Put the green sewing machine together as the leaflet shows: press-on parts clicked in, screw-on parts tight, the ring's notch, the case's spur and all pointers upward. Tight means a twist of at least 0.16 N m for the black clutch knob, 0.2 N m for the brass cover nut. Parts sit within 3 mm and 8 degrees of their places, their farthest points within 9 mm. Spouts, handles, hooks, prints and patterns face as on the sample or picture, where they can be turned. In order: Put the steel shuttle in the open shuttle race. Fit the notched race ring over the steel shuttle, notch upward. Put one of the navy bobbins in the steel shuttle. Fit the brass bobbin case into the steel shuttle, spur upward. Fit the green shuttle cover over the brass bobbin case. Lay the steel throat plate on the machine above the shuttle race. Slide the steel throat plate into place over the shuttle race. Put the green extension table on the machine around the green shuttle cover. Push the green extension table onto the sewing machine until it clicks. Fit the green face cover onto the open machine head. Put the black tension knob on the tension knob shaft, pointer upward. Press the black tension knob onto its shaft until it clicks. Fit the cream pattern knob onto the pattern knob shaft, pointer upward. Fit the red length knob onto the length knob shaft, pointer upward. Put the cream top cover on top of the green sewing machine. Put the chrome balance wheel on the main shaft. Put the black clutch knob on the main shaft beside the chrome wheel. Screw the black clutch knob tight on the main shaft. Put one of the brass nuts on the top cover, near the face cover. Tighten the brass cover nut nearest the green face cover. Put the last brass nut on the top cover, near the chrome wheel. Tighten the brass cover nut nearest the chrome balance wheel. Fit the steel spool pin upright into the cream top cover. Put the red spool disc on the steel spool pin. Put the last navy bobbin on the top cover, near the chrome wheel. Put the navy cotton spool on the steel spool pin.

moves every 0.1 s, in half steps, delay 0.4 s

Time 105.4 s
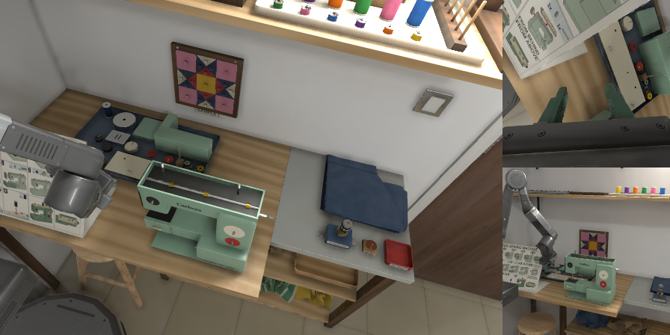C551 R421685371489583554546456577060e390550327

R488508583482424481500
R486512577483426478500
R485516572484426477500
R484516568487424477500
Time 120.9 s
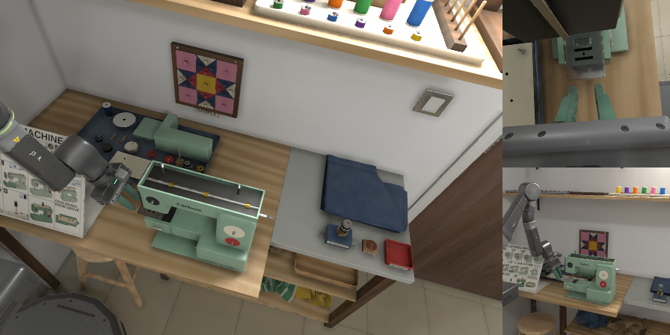C551 R438704373546589500476513404024e400565352

hold
hold
R502498499499500498500
R506498498499500496500
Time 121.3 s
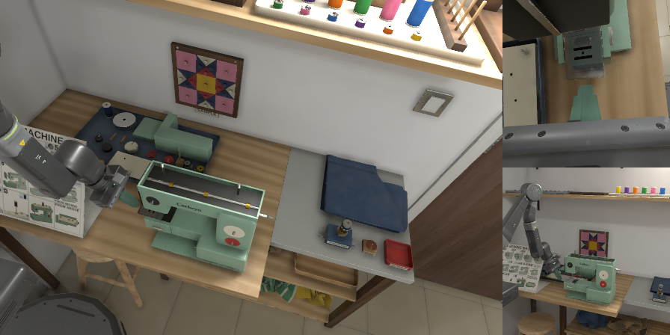C551 R438705373548588504476517404000e401565351

R508498497499500493500
R509498495499502493500
R509498495498502494500
R509498498498500494500
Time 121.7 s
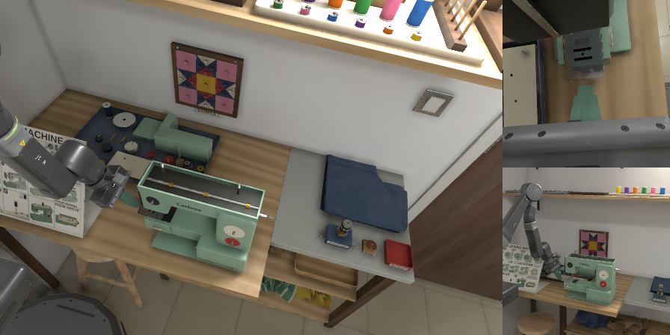C551 R438705373549587503476517404000e401565351

R508498497499500493500
R509500495499502493500
R509500495498502494500
R510498497497502492500
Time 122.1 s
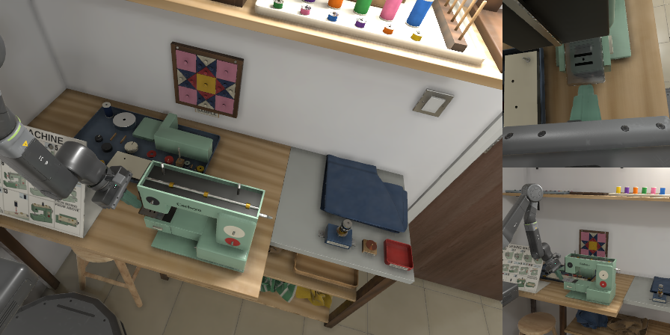C551 R441705372553585502476517404000e402566352

R510498497498502491500
R509498495499500493500
R508498497498500494500
R508498497498502494500
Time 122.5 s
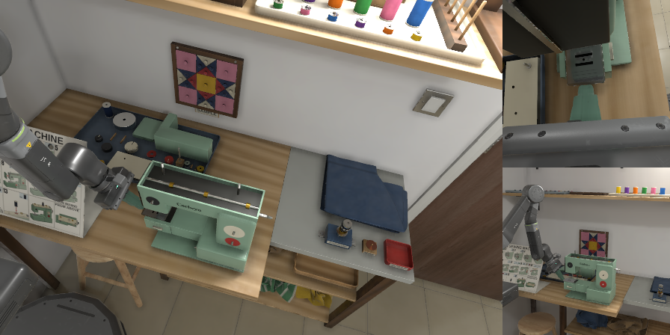C551 R443705372557582500476517404000e403568353

R506500498
R505498496500500497500
R503498498500500497500
R503498498
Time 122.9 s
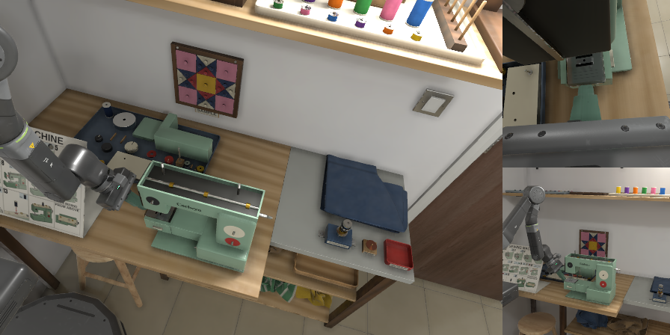C551 R446705371561579499476517404000e404569354

R502498499499500498500
R502498499
R502500499
R503500498
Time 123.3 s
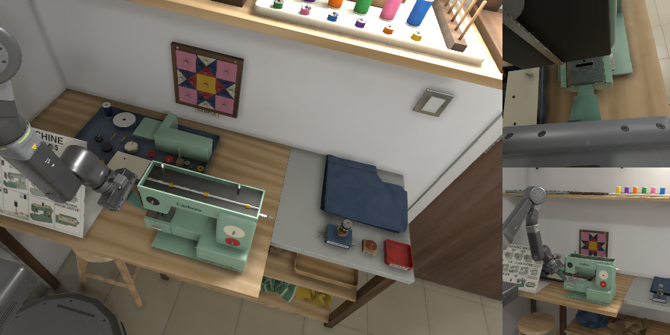C551 R447705371562578499476517404000e405570354

hold
R503500498
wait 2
R500492497
R495482496
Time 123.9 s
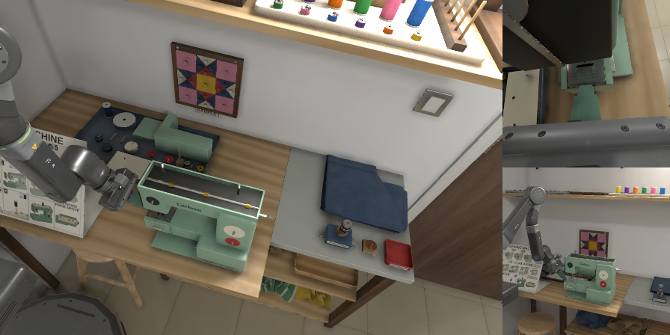C551 R447704371563578498476517404000e405570354

R484460495
R474440495
R469432496503502500500
R469436499504504502500
R474446505509508508500
R477454516517514512500
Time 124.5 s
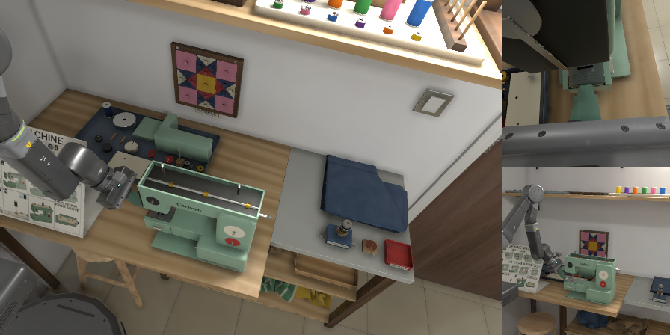C551 R445699370563578498476517404000e398563350

R482454529525520516500
R490450543533524520540
R501452557538528519540
R514456567538534516540
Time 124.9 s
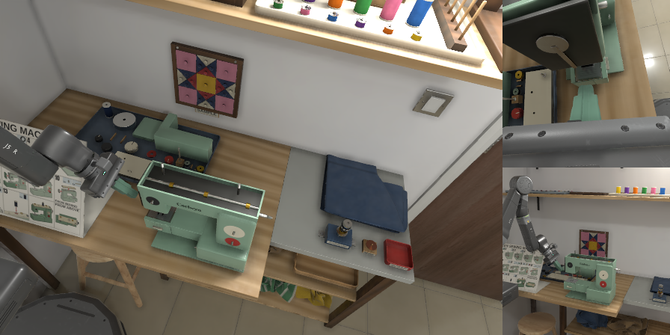C551 R439686371559580500471521407000e385554343

R523468578538540519540
R523478591536542523521
R517490611536544527500
R510498627539544531500
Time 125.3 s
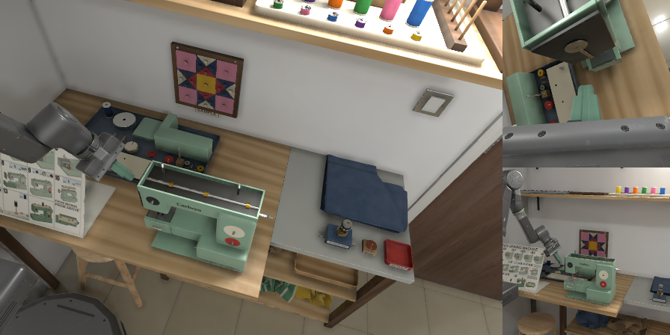C551 R438677380550586509454536419002e377550339

R505498638540544532500
R503496642542542531500
R503492642545540531500
R508490641546540530500
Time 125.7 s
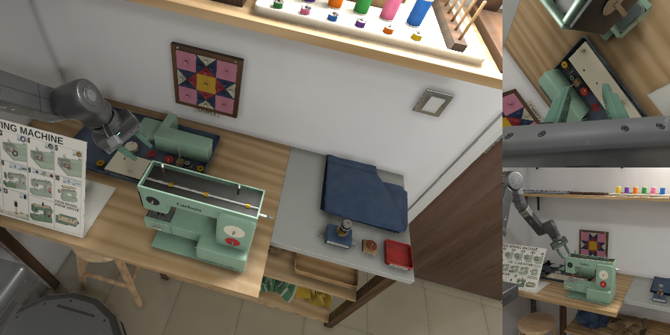C551 R443672404538590522423544453044e378553347

R510490637546540533500
R508492628543536535500
R507492604536526530500
R506494576527518522500
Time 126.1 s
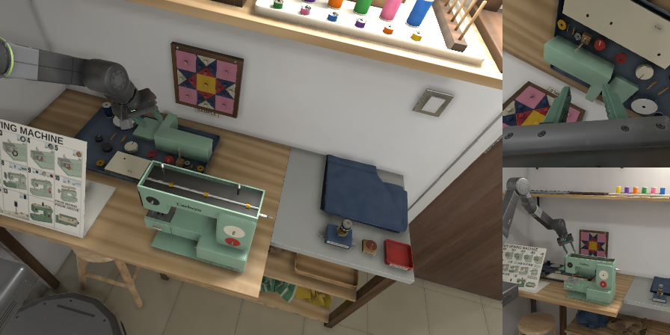C551 R444671431527589537407534488044e381559357

R504494545517512515500
R500496520509506508500
R498498504
hold
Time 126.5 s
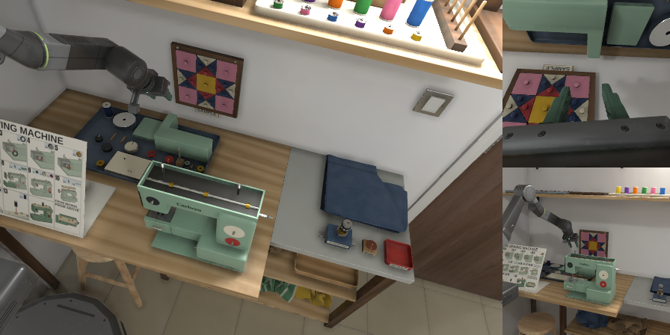C551 R447670461518579558403507521044e387570368

hold
hold
hold
hold
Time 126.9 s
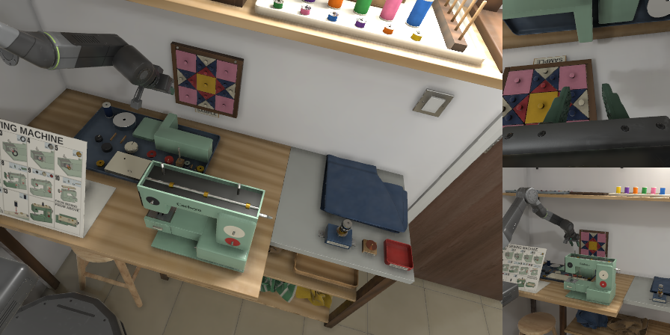C551 R447669465517577562403500526044e388572370

hold
R498502497
R498514497e500516500
R499530498e500534500
R499544498e501546502
R499550498e502548503
R499548498e502546503
R499540498e501542502
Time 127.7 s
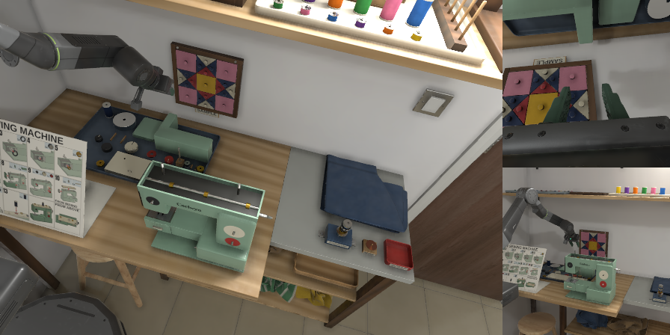C551 R447671465517577562403500526044e388573370

R499534498e500540500
R499536498e500540500
R499532498e499538498
R497518500e498530497
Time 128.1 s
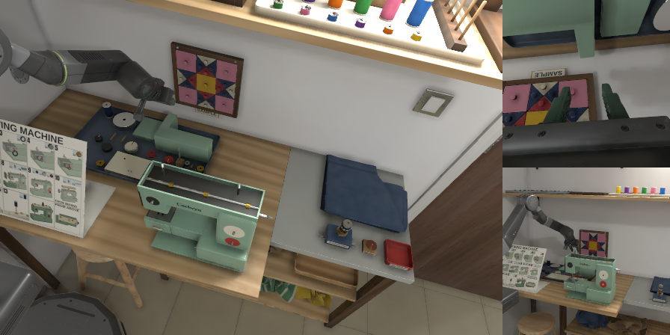C551 R447682465517577562403500526044e388583370

hold
hold
hold
hold
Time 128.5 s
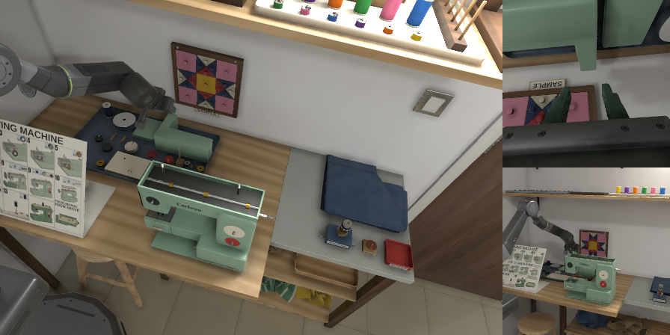C551 R447690465517577562403500526044e388591370

hold
R498504497
R498510497
R497522500
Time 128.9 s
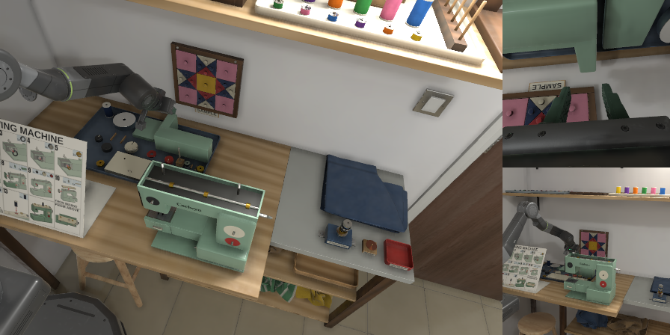C551 R447690465517577562403500526044e388593369

R496528501
R494524499
R496514498
hold
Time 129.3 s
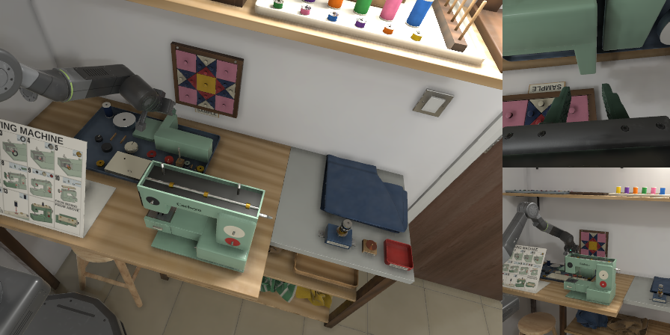C551 R447692465517577562403500526044e388594370

hold
hold
R497504500
R497512500
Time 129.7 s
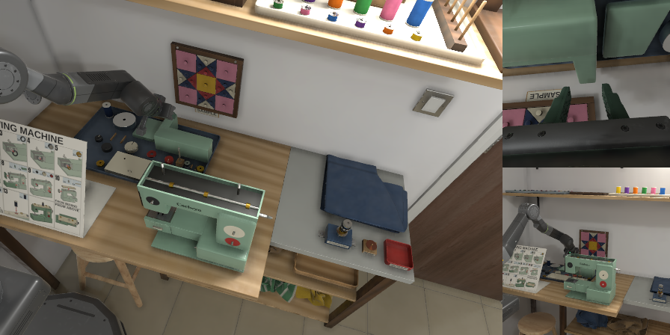C551 R446697465517577562403500526044e388595372

R497526500
R497536500
R497538500
R497534500
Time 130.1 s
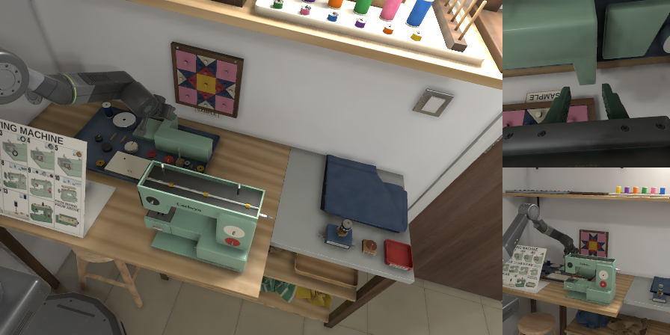C551 R446698465517577562403500526044e389596372

R499522498
R499512498
hold
hold
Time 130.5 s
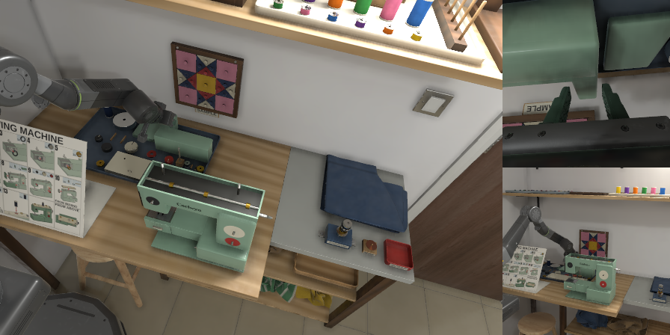C551 R446705466517577562403500526044e390599375

R499498498500500500460
R499498498500500500460
R499498498500500500460
hold
R499498498500500500467
hold
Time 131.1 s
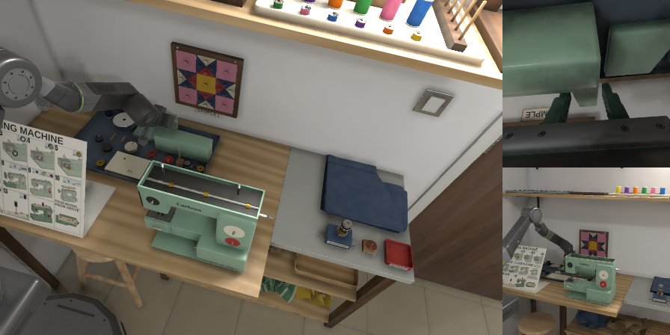C551 R446708466517577562403500526044e391601376

hold
hold
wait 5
R497490500
R497478500
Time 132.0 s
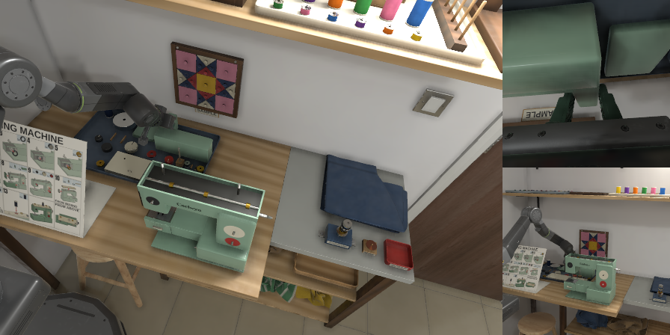C551 R446708466517577562403500526033e391601376

R499454498
R499436496
R498426494
R499424493500500497500
R498426484499500493500
R496426472499500488500
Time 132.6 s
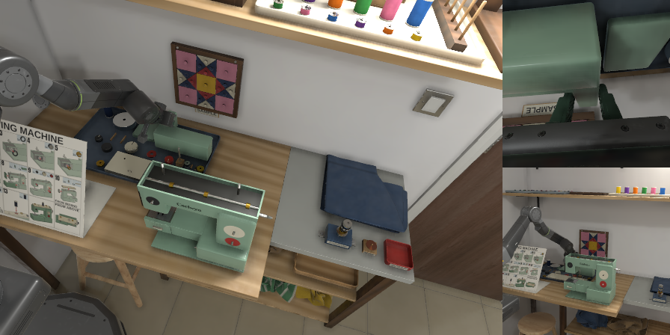C551 R446702466516577562403500526033e389597373

R494414456499500486500
R490400445497500482500
R480394432492500483500
R474394424489498486500
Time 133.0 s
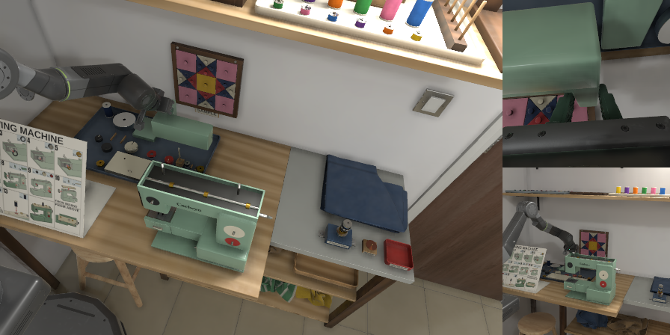C551 R446686463519576562403503526033e385588366

R468400413483498491500
R462410403478500494500
R459422395472504499500
R459434385468508505500
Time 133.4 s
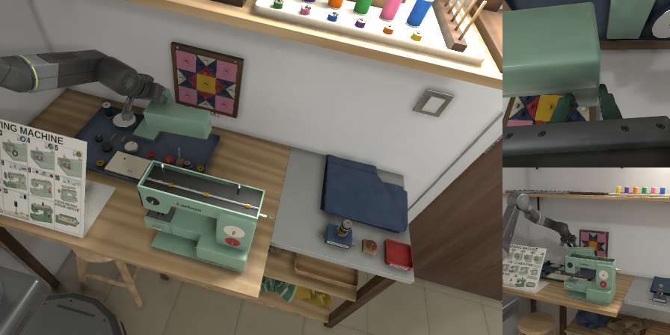C551 R443665451527576559404515525033e375575349

R463444377469512509500
R468450370471516512500
R473460364475524514500
R477474363479530516500
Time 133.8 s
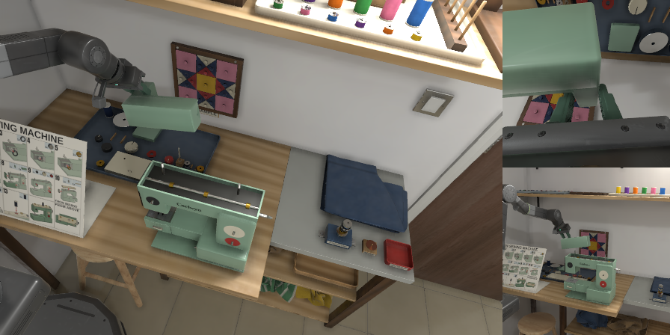C551 R435647430530584545405521524033e365566331

R485492363485532514500
R490512363493534513500
R492542375500532513500
R492572392507526515500
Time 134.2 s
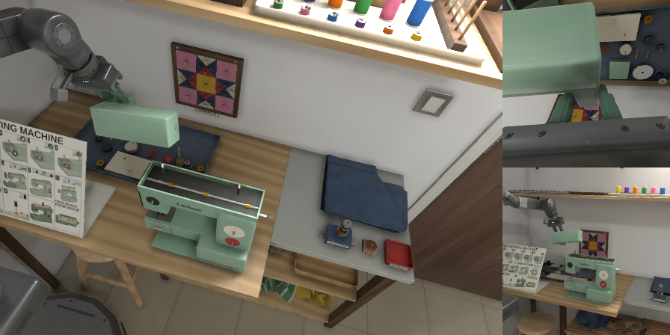C551 R429637402527593525408517534033e357562314

R489598417512512519500
R482612441518500519500
R477616467522488516500
R476612486524480512500
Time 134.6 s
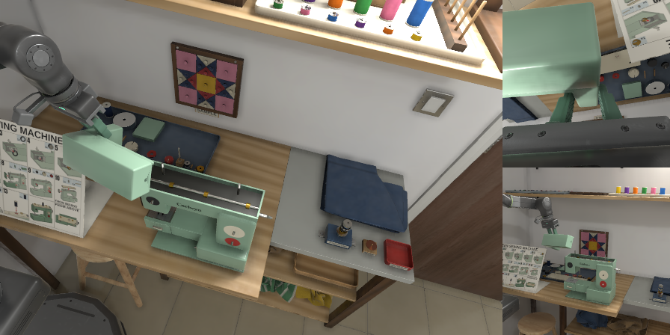C551 R427641377522596517415510552033e352561303

R480598500525478506500
R485582507526480500500
R492568509524482494500
R497560512523484490500
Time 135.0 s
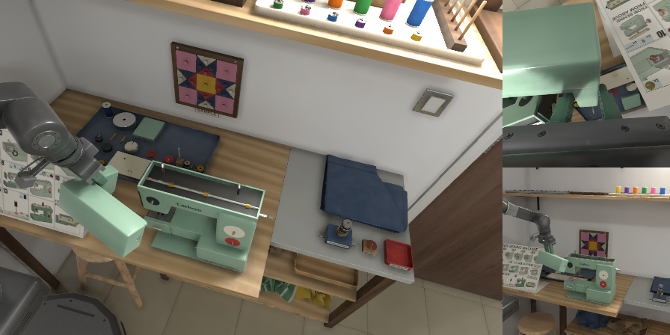C551 R423664364509595530416491553033e351561302

R503554513519486485500
R509550511517488482500
R513548507512490480500
R516544505507492479500
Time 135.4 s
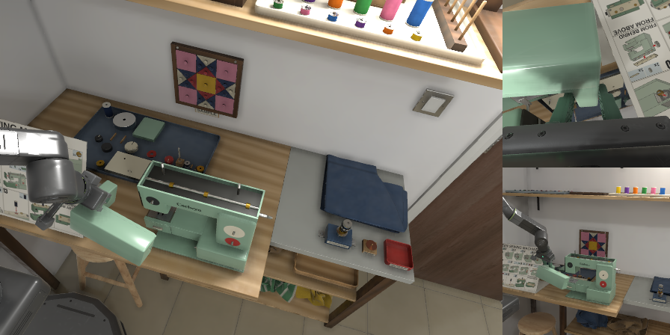C551 R420683365502587549409481537033e363562311

R520536500502496480500
R525528496502498483500
R529518492501498489500
R533510490
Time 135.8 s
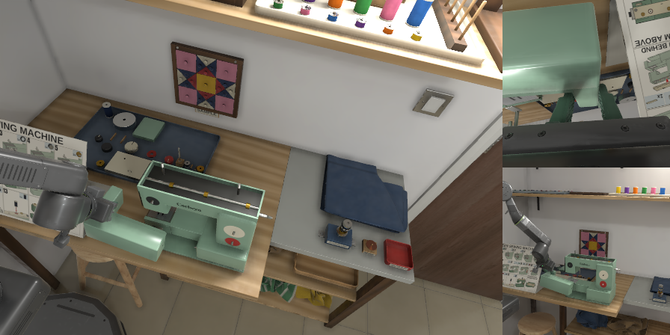C551 R422695367507579561404488527033e377565317

R524502492
R512498496
R503498498498502497500
hold
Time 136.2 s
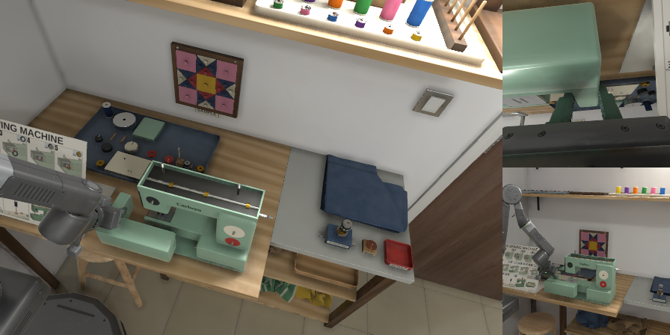C551 R429702366515577563403499524033e389569320

hold
R498498501
hold
R504500502502498499500
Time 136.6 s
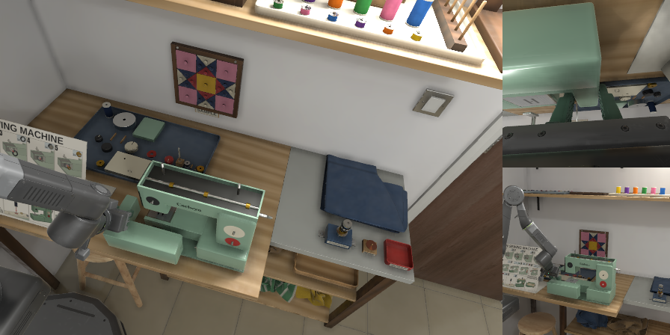C551 R432703366515577562403500524033e389569320

R511502504
R520506510
R528510514
R528512514
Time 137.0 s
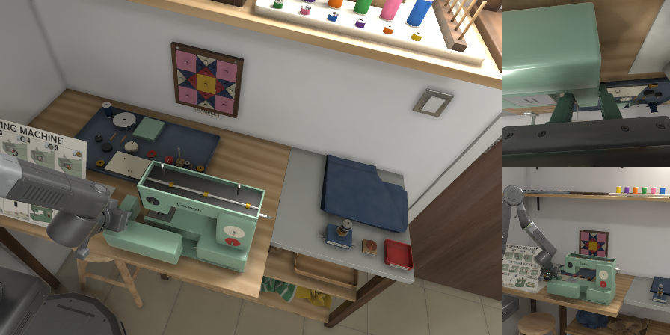C551 R432702366516577562403500525033e389569320

R522512508
R511508504500500497500
R503504500
hold
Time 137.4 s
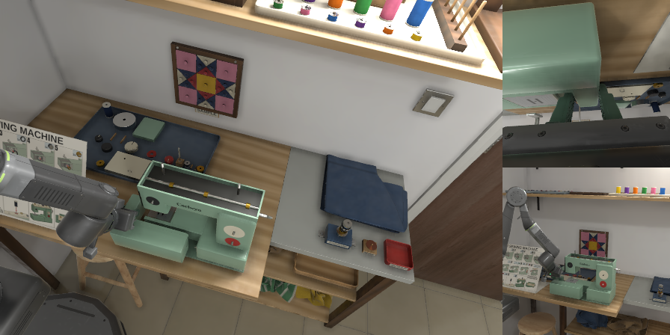C551 R436704368515576563403500524033e393572321

hold
R498502501501500502510
R498502501501500502505
hold
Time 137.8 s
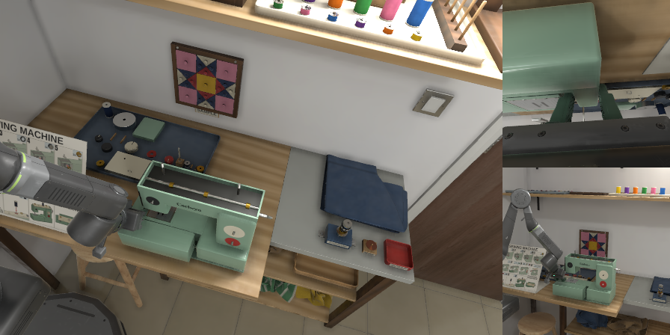C551 R440706369516576563403501524033e397573323

hold
hold
hold
R498494497
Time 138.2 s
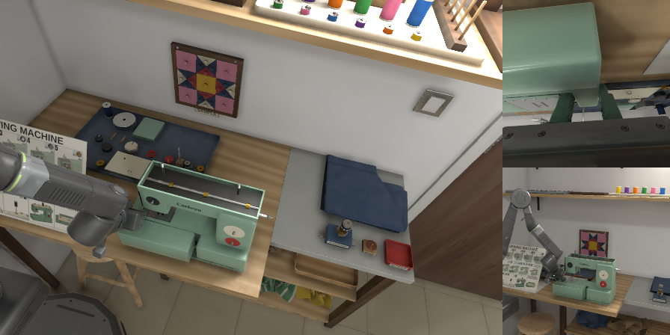C551 R440706369516576562403501524038e397573323

R497490492
R493482485
R492472476
R487470477
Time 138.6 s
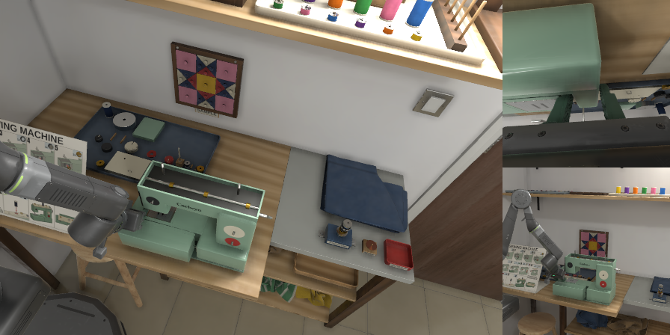C551 R440707369515576563403500524038e398574323

R485480487
R474490500500500500462
R461496508
R456500509
